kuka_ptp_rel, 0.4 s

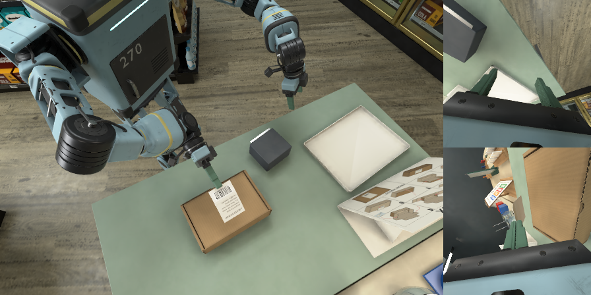R joints 107 23 -136 114 -156 90 49, 518 -216 977, 83 -36 -43, -39 19 -90, 0. L joints 72 36 -67 85 -124 84 51, 564 240 937, 25 4 -97, -12 99 1, 80. Torso joints 511. Base. Camera 714 -398 1703, -31 36 -88, 83 56 -7

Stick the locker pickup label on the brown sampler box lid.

R: PTP_REL {A1 -2.16, A2 0.23, A3 -1.12, A4 -3.00, A5 -2.14, A6 -2.07, A7 0.53}
L: PTP_REL {A1 -0.01, A2 -0.04, A3 -0.01, A4 -0.08, A5 0.00, A6 -0.02, A7 -0.04}
